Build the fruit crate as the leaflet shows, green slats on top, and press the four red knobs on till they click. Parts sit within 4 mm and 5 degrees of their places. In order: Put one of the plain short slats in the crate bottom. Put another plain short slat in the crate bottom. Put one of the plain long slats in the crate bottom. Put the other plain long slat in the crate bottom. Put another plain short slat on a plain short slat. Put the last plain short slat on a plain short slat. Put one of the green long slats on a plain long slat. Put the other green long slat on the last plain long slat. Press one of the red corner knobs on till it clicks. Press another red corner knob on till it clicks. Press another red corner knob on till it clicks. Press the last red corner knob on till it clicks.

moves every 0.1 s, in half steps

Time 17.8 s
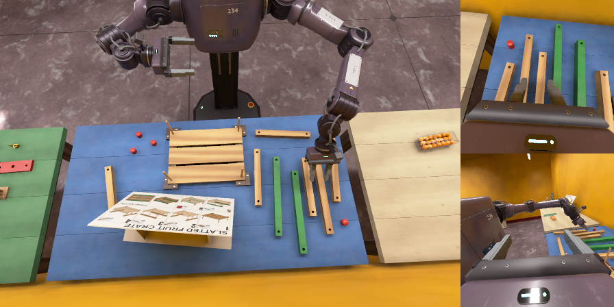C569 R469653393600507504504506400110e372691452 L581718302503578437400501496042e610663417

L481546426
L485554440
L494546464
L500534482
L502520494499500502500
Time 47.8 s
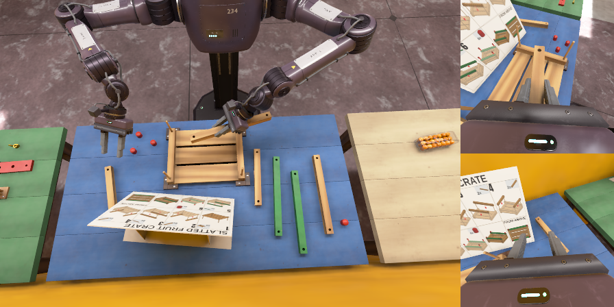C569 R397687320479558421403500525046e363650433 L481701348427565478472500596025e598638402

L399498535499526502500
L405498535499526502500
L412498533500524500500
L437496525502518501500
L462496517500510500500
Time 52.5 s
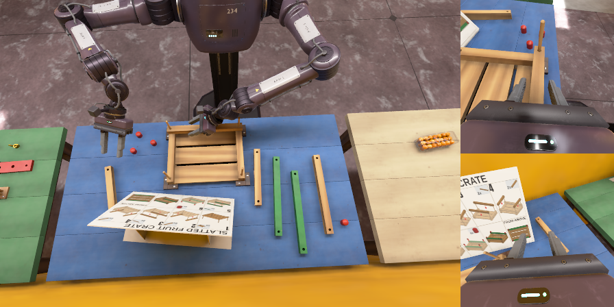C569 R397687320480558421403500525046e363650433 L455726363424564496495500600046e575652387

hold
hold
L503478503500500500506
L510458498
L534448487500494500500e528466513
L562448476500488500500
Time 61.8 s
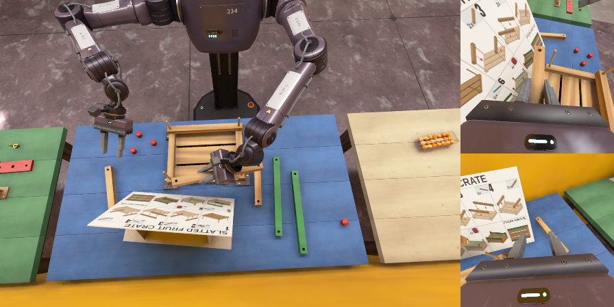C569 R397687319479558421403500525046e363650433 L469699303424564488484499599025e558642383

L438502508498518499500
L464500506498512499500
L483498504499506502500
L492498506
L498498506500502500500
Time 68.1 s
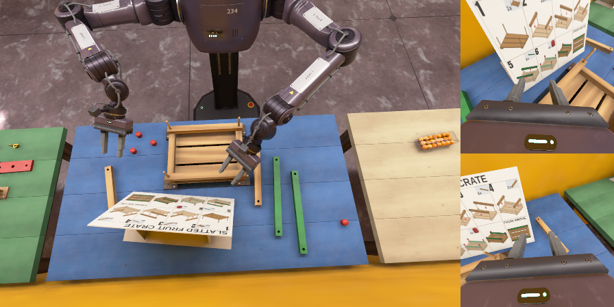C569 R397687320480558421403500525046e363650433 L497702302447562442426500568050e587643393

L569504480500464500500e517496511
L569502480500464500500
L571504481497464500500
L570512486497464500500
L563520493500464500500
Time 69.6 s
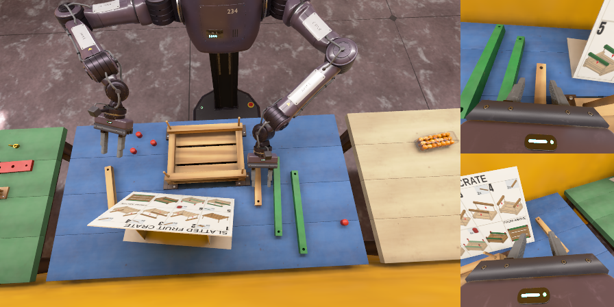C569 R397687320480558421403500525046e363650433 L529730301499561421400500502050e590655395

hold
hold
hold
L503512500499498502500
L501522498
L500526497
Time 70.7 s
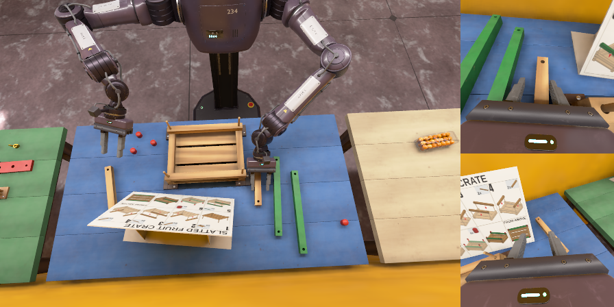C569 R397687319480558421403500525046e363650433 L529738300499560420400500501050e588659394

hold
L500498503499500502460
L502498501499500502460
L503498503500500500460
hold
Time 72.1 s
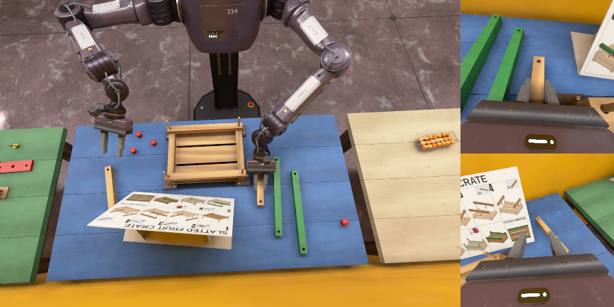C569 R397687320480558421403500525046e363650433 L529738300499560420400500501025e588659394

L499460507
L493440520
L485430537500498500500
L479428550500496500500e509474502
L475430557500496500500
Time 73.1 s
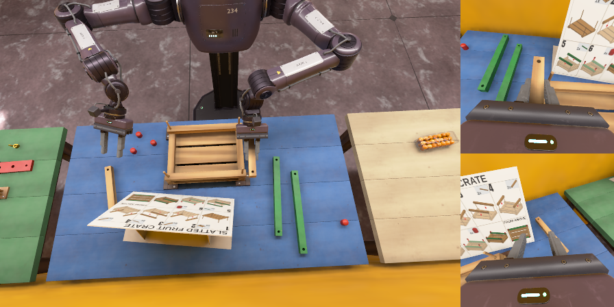C569 R397687320480558421403500525046e363650433 L518704322502560420400500497025e589649394

L491472523
L496484515500498500500e485480493
L499490510500498500500e486478491
L499494507e491480498
Le494486498
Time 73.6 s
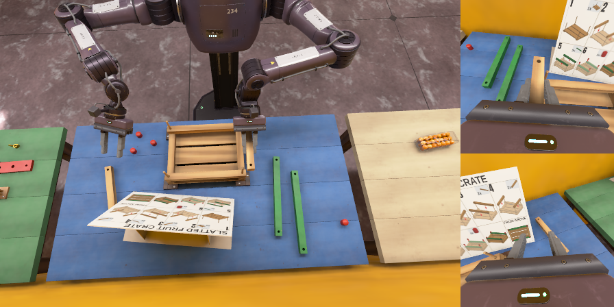C569 R397687319480558421403500525046e363650433 L516700326504560420400500495025e586644393

L502498504
hold
hold
hold
L490500502e485490493
L480500502e473484488
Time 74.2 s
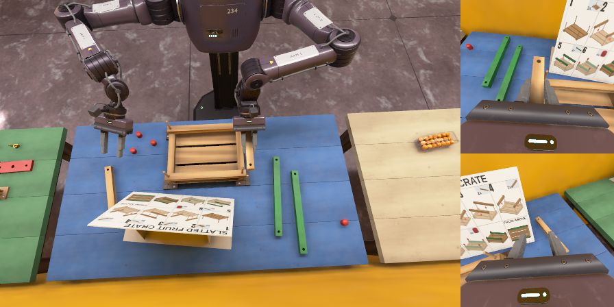C569 R397687319480558421403500525046e363650433 L516700326504560420400500495025e585642392

L475500502e470488485
L476502503502500501500e472490487
L485506503e479494490
L493508502
L497508503500500500500
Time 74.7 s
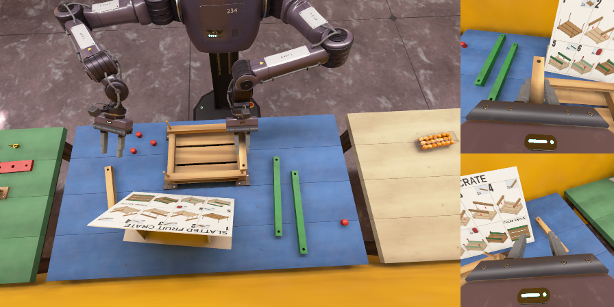C569 R397687320480558421403500525046e363650433 L510702326503560420400499495025e579640390

L500510503
L502512501
L503514503
L502508504
hold
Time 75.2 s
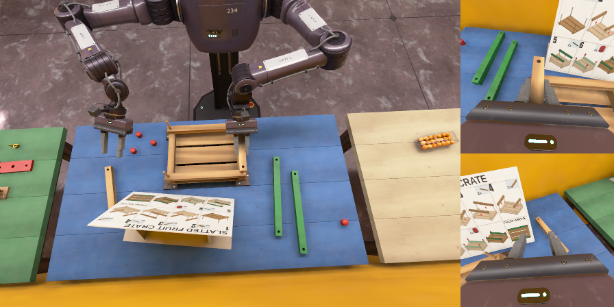C569 R397687319480558421403500525046e363650433 L509705326504561421400499495025e578641389

hold
L503498503
L503502503
L503518503
L502536501
L500548503
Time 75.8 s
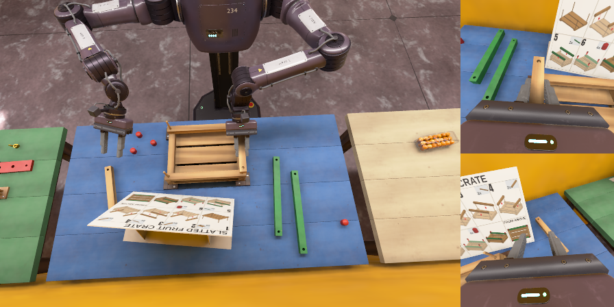C569 R397687320480558421403500525046e363650433 L509710325504561421400500495025e578644389

L502550504
L502540504
L502526504500500500521
L502512504
hold
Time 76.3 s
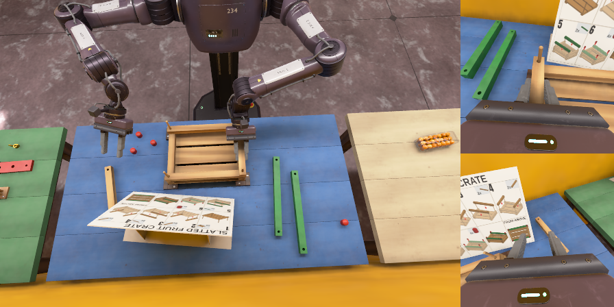C569 R397687320480558421403500525046e363650433 L510719326504560420400500495025e578648388

hold
hold
hold
hold
hold
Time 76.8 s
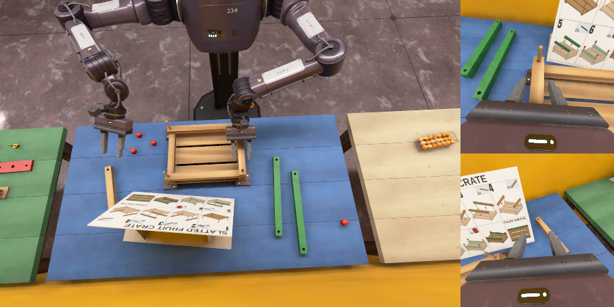C569 R397687320480558421403500525046e363650433 L509719326504561421400500495046e578648388

R496510489500494500506 L503476503
R489524475500488500500 L506454502499498502500
R480540462500482500500 L524436502499494502500e510468506
R475550450500478500500 L549430504498490499500e517448514
R470556443500474500500 L574442505498488499500e541450529
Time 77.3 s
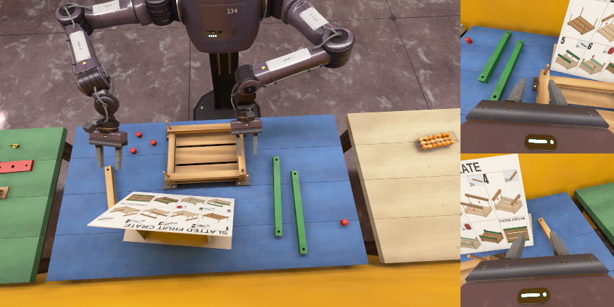C569 R393696311489558419401500513052e363652434 L515707326507560420400499491046e581641390

R469558440500472500500 L597464506500490500500e564472541
R472558440502472501500 L607476507500490500500e577490552
R472558440502472501500 L607480507498490499500e574498558
R469560440500472500500 L604478507498492499500e574498568
R467562443501474498500 L601478507500492500500e570512569
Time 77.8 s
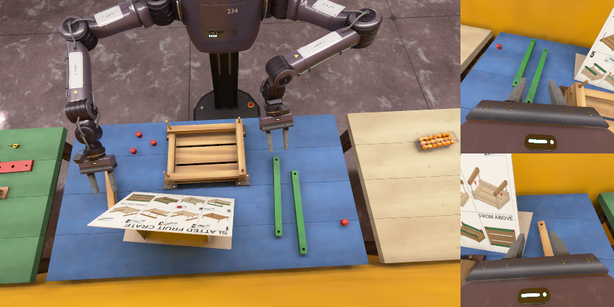C569 R383715291513560421401500484052e366655422 L545698327515559421402500481046e601637406

R475564452501478498500 L603478508499490502500
R487566463500484500500 L606480508497490500500
R495552478 L607478507498492499500
R501536490 L605478505498492499500
R501520498 L604478507498492499500
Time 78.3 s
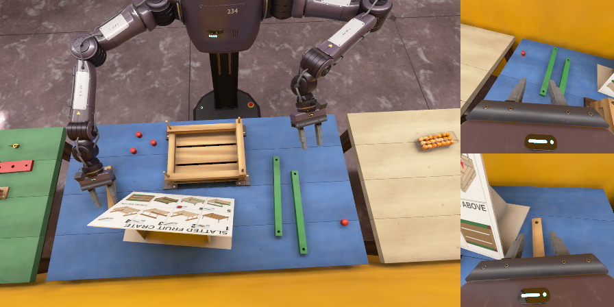C569 R380729284520560423403500474052e373661410 L574693329522558422404500473046e617642429

R502508501 L603478508498490499500
L600478509499490502500
R502498501 L591480507499492502500
L573484504498494499500
L551488504498496499500
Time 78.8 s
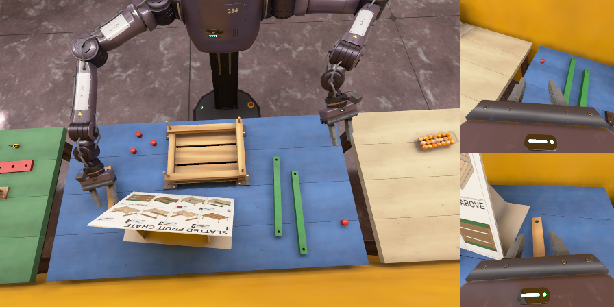C569 R380730284520560423403500475052e374662409 L598688330528557423406500466046e622647446

R499498502500498500500 L526492504
hold
hold
hold
hold
hold
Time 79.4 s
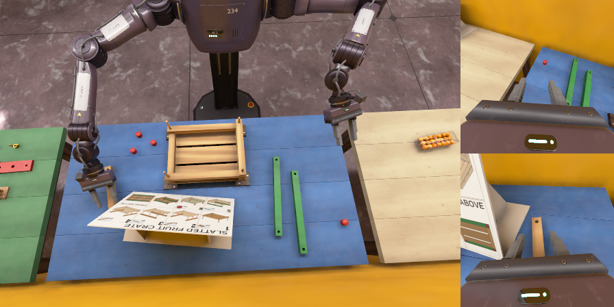C569 R380730283521560423404500474052e374662409 L600687330528557423406500466046e622648448

R503496503 L499500502
hold
hold
hold
R500510503
R502520501
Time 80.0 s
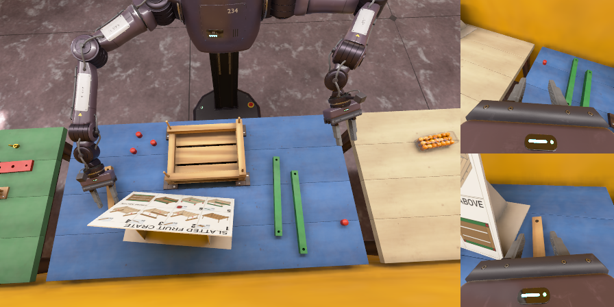C569 R380731283521560423403500474052e374662409 L600688330528557423406500466046e622648448

R503524500
R504524498
R501522498
R501518498
R502510501
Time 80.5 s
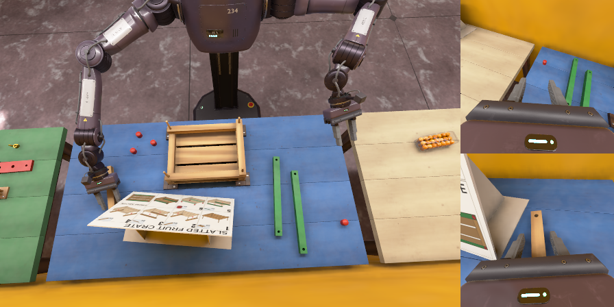C569 R381738282521560423404500474052e377666407 L600688330528557423406500466046e622648448

hold
hold
R500498503500500500460
R502498501500500500460
R502498501500500500460
hold
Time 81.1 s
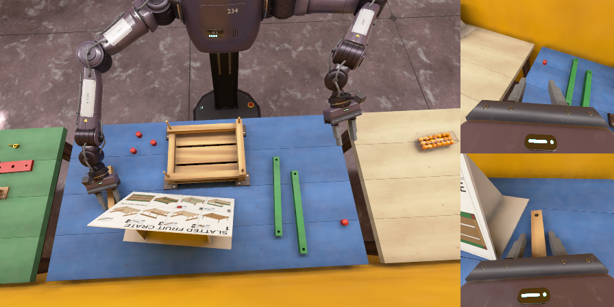C569 R381738282521560423404500474047e377666406 L600688330528557423406500466046e622648448

R500496503500500500460
R500496503500500500468
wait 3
R500498503
hold
hold
R502476504
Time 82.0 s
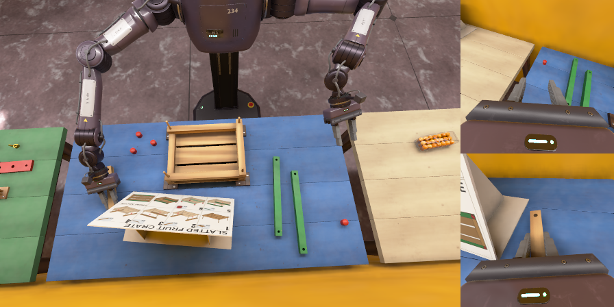C569 R380738282521560423404500474025e377666406 L600688330528557423406500466046e622648448

R502456510500502500500
R509444536500504500500
R514442564500504500500e456462565
R517444582500504500500e456464580
R522452589500506500500e463472578
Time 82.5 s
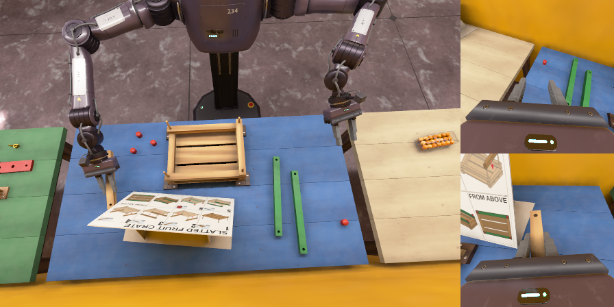C569 R383724294518560422403500477025e367657421 L600688330528557423406500466046e622648448

R525454592500506500500
R530456588500506500500
R545458577500508500500
R565462563501510498500
R583468541501510498500
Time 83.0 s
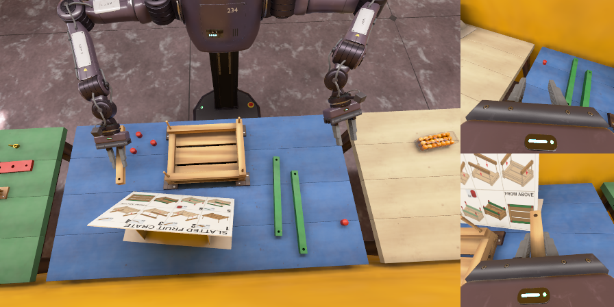C569 R396712317511560421401500486025e361652441 L600687330528557423406500466046e622648447

R595474520500508500500
R599472510500508500500
R596470510500508500500
R592466512500508500500
R582464512500506500500 L499498504
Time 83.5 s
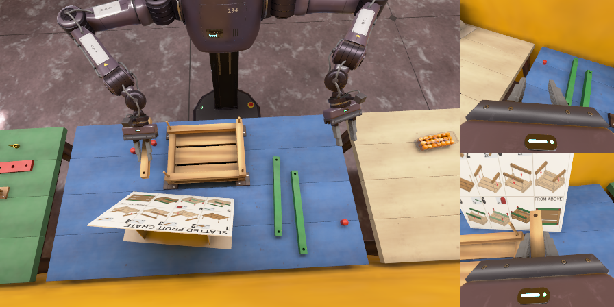C569 R420705320505560420400500494025e363653431 L600688330528557423406500466046e622648447

R560472509500504500500
R536482507
R519490506500502500500
R510492503e507492482
R506496502
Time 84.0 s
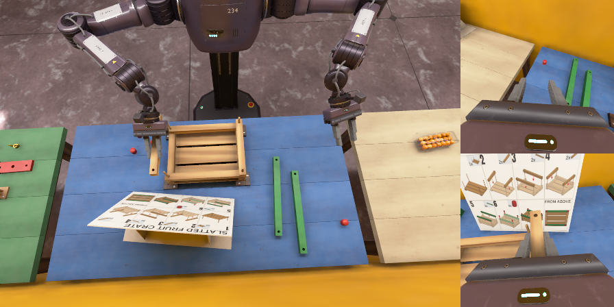C569 R430700321503560420400500496025e366652423 L600688330528557423406500466046e622648447

R503496503
hold
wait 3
R499500502
hold
R497500503
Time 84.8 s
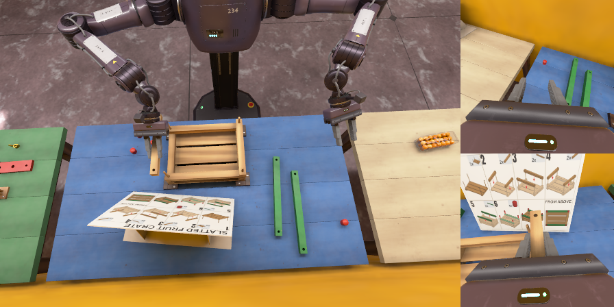C569 R430700321503560420400500496025e366652423 L600688330528557423406500466046e622648447

hold
hold
hold
R512500502
R521500502
R525500505503500500500
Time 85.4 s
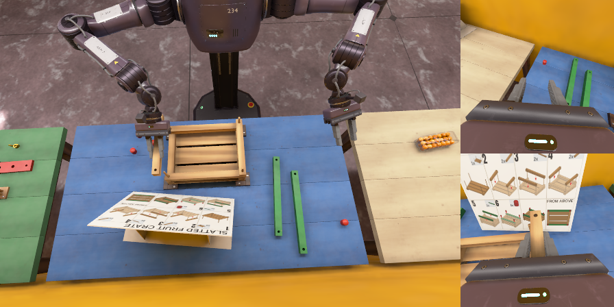C569 R432700322503560420400500496025e367652421 L600688330528557423406500466046e622648447

R525500505
R517504504
R510508503
R503510503
R500510503
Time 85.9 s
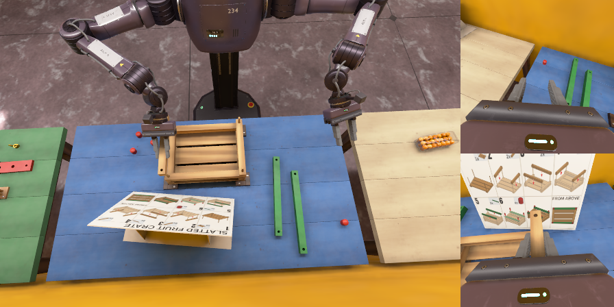C569 R437702322503561421400500496025e369653417 L600688330528557423406500466046e622648447

R500512503
R499514502
R499508502
hold
hold
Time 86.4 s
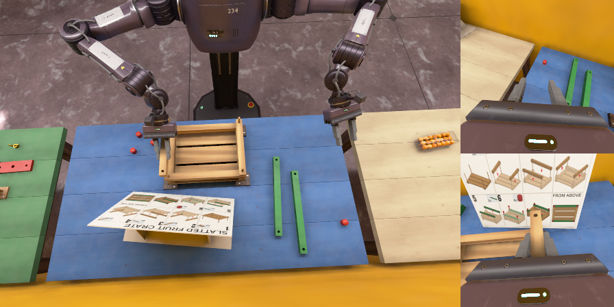C569 R437705322503561421400500496025e368654417 L600688330528557423406500466046e622648447

R499518504
R500538503
R499550502
R499550502
R497540503
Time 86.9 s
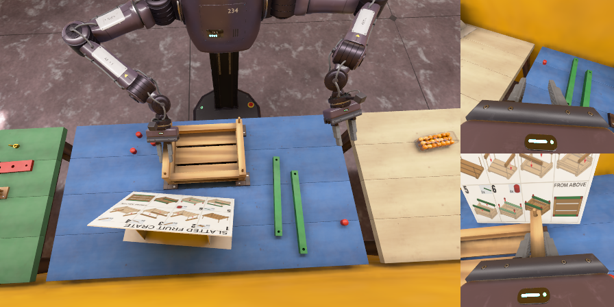C569 R437715322503561421400500496025e369657417 L600688330528557423406500466046e622648447

R499526504498500499521
R499512504
hold
R499500502
hold
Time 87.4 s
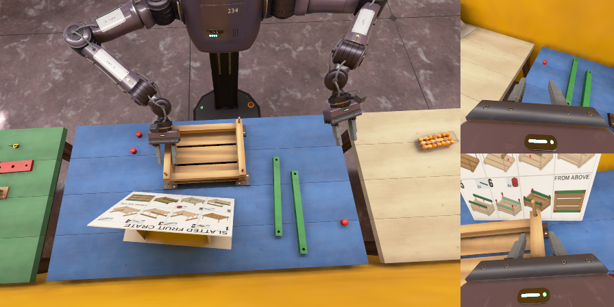C569 R437719322503560420400500496046e368658418 L600688330528557423406500466046e622648447

hold
hold
hold
R499478502
R492458501
R469444500499506502500
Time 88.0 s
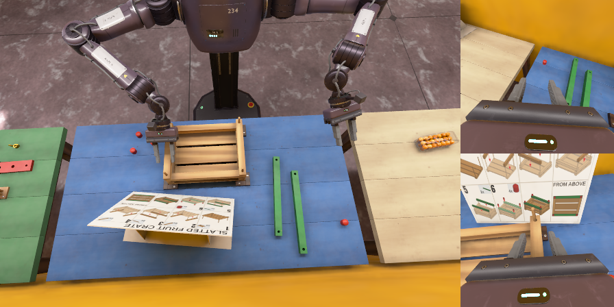C569 R435713322503560420400500497046e368657419 L600688330528557423406500466046e622648447

R446438499499512502500
R427440496499516502500
R415444496497518500500
R410446495497518500500
R412446496497518500500
